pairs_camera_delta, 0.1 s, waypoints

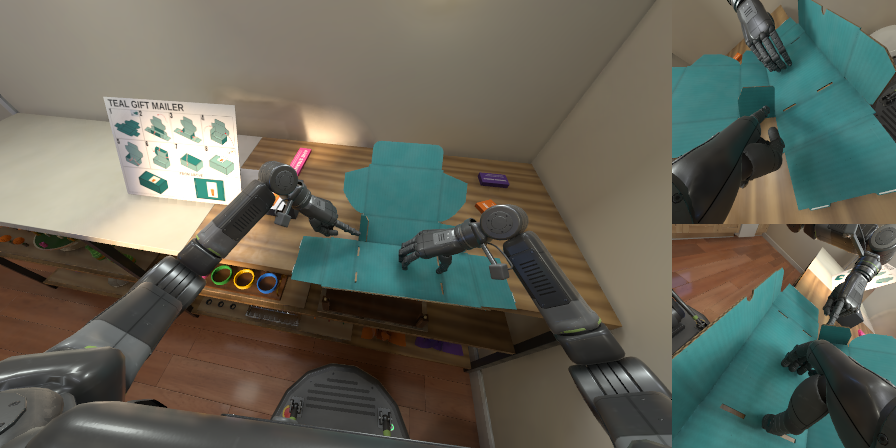R 225 114 616, -1 62 78, -98 -14 11, 73, tips 16 1 124, 21 89 125, 4 89 125, -12 91 121, -27 92 108. L -40 34 672, -8 63 77, -100 -3 -8, 0, tips 26 -83 88, 23 -146 94, 5 -40 64, -10 -38 59, -18 -30 65. Base. Head 6 48. Camera 1366, 0 -63 -77

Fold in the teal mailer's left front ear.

R: position x=+1 y=+9 z=+8 rotation rx=-0.6 ry=-0.1 rz=+0.0 grip=-2 thumb thumb_x=+0 thumb_y=+3 thumb_z=+0 index index_x=+0 index_y=+1 index_z=+0 middle middle_x=+0 middle_y=+0 middle_z=+0 ring ring_x=+0 ring_y=+0 ring_z=+0 little little_x=+0 little_y=+2 little_z=+0 | L: position x=-43 y=-7 z=-1 rotation rx=-0.3 ry=-0.1 rz=+0.2 thumb thumb_x=+1 thumb_y=+0 thumb_z=+0 index index_x=+4 index_y=-1 index_z=-1 middle middle_x=+0 middle_y=+0 middle_z=+0 ring ring_x=+0 ring_y=+0 ring_z=+0 little little_x=+0 little_y=-2 little_z=-3 | base forward=+1 left=+0 turn_left=+0.0 | head pan=-0.5 tilt=-0.1
